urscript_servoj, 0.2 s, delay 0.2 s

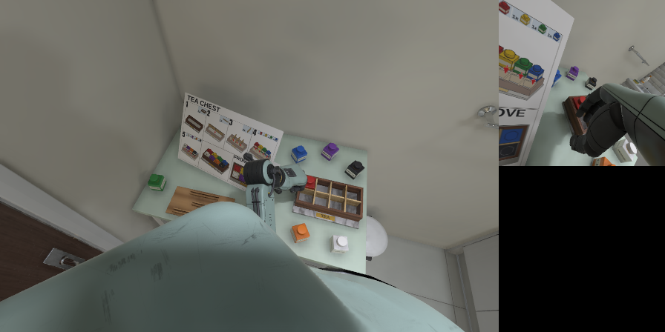R joints -64 3 112 -36 -95 57, 378 361 119, 4 0 -100, 100 -3 4, 39, tips 20 27 149, 31 85 150, 8 85 150, -13 48 79. Torso joints 786. Base. Head 62 57. Camera 63 62 893, 26 48 -84, 88 -47 0
servoj([-1.1240, 0.0461, 1.9565, -0.6201, -1.6604, 0.9905])
rq_move(169)
set_thumb([0.020, 0.027, 0.149])
set_index([0.031, 0.085, 0.150])
set_middle([0.008, 0.085, 0.150])
set_ring([-0.013, 0.048, 0.079])
set_torso([0.786])
set_base([0.000, 0.000, 0.0000])
set_head([1.0770, 0.9933])

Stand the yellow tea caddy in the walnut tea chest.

servoj([-1.3532, -0.0454, 2.0351, -0.6629, -1.7493, 1.1170])
set_ring([-0.013, 0.049, 0.079])
set_base([0.000, 0.000, -0.0001])
set_head([1.0753, 0.9933])
